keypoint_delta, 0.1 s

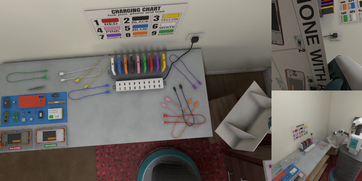R 722 1121 27, 28 74 61, -85 -10 51, 0, tips 15 39 124, 21 52 125, 4 52 126, -13 55 121, -28 57 108. Base. Camera 2091, -1 99 17, 100 1 0

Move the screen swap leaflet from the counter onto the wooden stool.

R500555500503500498496500503t500517493i499490496m501493496r500500500l500500500 B500500500
